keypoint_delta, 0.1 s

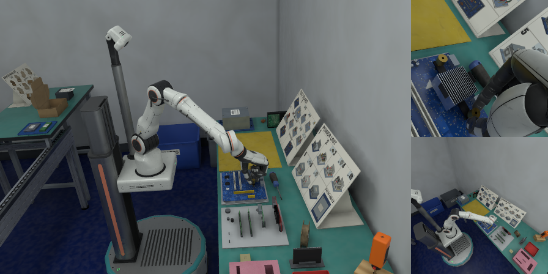R 139 995 1445, 1 100 -2, 87 0 49, 1, tips 21 50 177, 22 83 178, 9 62 92, -14 58 82, -31 58 74. Base. Camera 1048, -4 46 89, 100 9 0

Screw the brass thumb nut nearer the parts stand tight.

R500500500503500502495500498t501510497i502488496m500501498r499502499l500501498 B500500500
